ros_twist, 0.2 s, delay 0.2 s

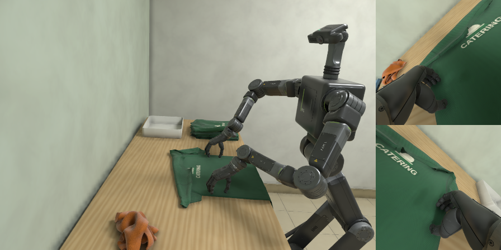R 457 -285 16, 3 0 -100, 100 0 3, 50, tips 14 15 124, 21 79 125, 4 79 125, -13 79 121, -27 82 110. L 456 122 16, 3 0 -100, -100 0 -3, 49, tips 15 -15 124, 21 -79 125, 4 -79 125, -13 -80 122, -28 -81 109. Base. Camera 579 1293 678, 3 -96 -29, -100 -4 5

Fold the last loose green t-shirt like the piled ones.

right_twist: {linear: {x: 0.000, y: 0.000, z: 0.000}, angular: {x: 0.00, y: 0.00, z: 0.00}}
right_gripper: {position: 0.022}
right_thumb: {thumb_x: 0.001, thumb_y: 0.042, thumb_z: -0.005}
right_index: {index_x: -0.005, index_y: -0.027, index_z: -0.001}
right_middle: {middle_x: 0.000, middle_y: -0.018, middle_z: -0.001}
right_ring: {ring_x: 0.000, ring_y: -0.009, ring_z: 0.000}
right_little: {little_x: 0.000, little_y: -0.014, little_z: 0.000}
left_twist: {linear: {x: 0.002, y: 0.001, z: 0.000}, angular: {x: 0.00, y: 0.01, z: 0.00}}
left_gripper: {position: 0.022}
left_thumb: {thumb_x: 0.004, thumb_y: -0.050, thumb_z: -0.015}
left_index: {index_x: 0.004, index_y: 0.032, index_z: -0.005}
left_middle: {middle_x: 0.005, middle_y: 0.022, middle_z: -0.005}
left_ring: {ring_x: 0.000, ring_y: 0.009, ring_z: 0.000}
left_little: {little_x: 0.000, little_y: 0.005, little_z: 0.000}
cmd_vel: {linear: {x: 0.000, y: 0.000}, angular: {z: 0.00}}
